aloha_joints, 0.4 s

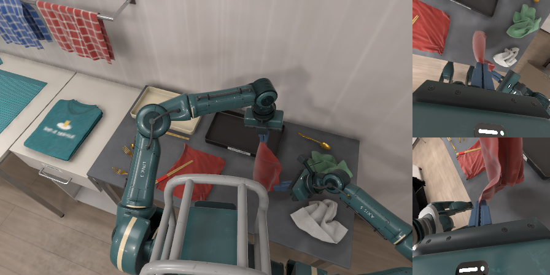R joints 103 65 -103 122 -58 51 -21, 380 -121 227, 1 68 -73, 92 -30 -26, 2. L joints 128 7 -109 72 134 -83 63, 468 -31 368, 0 -16 -99, 7 -98 16, 2. Torso joints 447. Base. Camera -58 -36 1122, 52 21 -83, 33 -94 -3
[2.229, 0.131, -1.897, 1.264, 2.335, -1.448, 1.098, 0.02, 1.790, 1.132, -1.797, 2.132, -1.021, 0.897, -0.361, 0.02, 0.447, 0.000, 0.000, 0.000]

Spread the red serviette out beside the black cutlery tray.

[2.157, 0.078, -1.879, 1.171, 2.320, -1.402, 1.040, 0.00, 1.968, 1.148, -1.870, 2.207, -1.098, 0.989, -0.018, 0.00, 0.447, 0.000, 0.000, 0.000]
